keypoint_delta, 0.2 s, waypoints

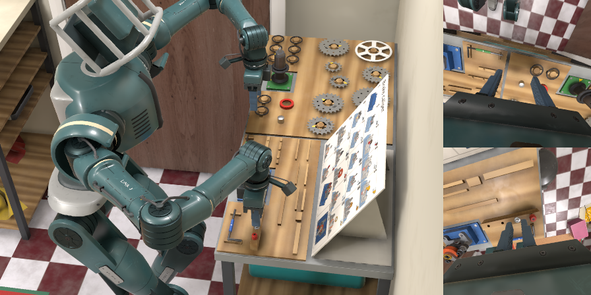R 19 1360 1244, 0 100 0, -18 0 -98, 18. L 31 1316 1663, 0 100 -1, 18 1 98, 61. Base. Camera 1428, -3 67 74, 100 5 0

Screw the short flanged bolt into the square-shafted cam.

R498510500503500500503500500
